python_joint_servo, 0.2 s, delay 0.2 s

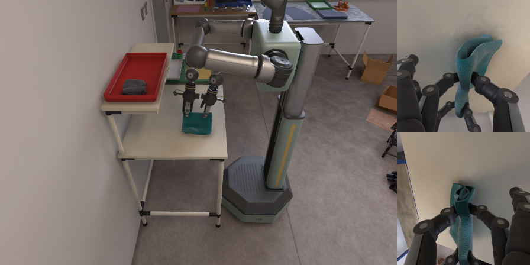R joints 90 22 -109 105 -49 -10 -103, 499 39 98, 14 37 -92, 6 -93 -37, 4, tips 0 -12 145, 23 78 145, 0 10 146, -23 89 140. L joints 103 1 -120 123 -71 -15 120, 391 37 96, 27 11 -96, -2 99 10, 4, tips 0 17 144, 23 -78 145, 0 -5 146, -23 -84 143. Torso joints 768. Base. Camera 367 1243 1039, 4 -74 -67, -100 -3 -2
right.servo_j([1.573, 0.388, -1.896, 1.836, -0.851, -0.169, -1.795])
right.gripper.move(0.004)
right.move_thumb(0.000, -0.012, 0.145)
right.move_index(0.023, 0.078, 0.145)
right.move_middle(0.000, 0.010, 0.146)
right.move_ring(-0.023, 0.089, 0.140)
left.servo_j([1.795, 0.024, -2.092, 2.150, -1.244, -0.270, 2.091])
left.gripper.move(0.004)
left.move_thumb(0.000, 0.017, 0.144)
left.move_index(0.023, -0.078, 0.145)
left.move_middle(0.000, -0.005, 0.146)
left.move_ring(-0.023, -0.084, 0.143)
torso.move(0.768)
base.move(0.000, 0.000, 0.000)

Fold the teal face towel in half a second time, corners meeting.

right.servo_j([1.600, 0.279, -1.991, 1.770, -1.065, -0.199, -1.693])
right.gripper.move(0.000)
right.move_thumb(0.000, 0.012, 0.132)
right.move_middle(0.000, -0.025, 0.124)
left.servo_j([1.663, 0.112, -2.129, 2.106, -0.952, -0.505, 1.848])
left.gripper.move(0.000)
left.move_thumb(0.000, -0.006, 0.133)
left.move_middle(0.000, 0.029, 0.122)
left.move_ring(-0.023, -0.088, 0.140)
